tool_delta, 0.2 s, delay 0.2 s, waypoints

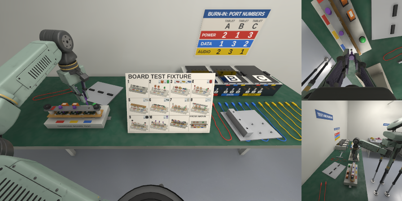R -319 362 440, -2 100 1, 49 0 87, 14. Base. Head 0 41. Camera 536, 0 66 75, 100 0 0

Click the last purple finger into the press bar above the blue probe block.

R500500507501501500486 B500500501 E503500
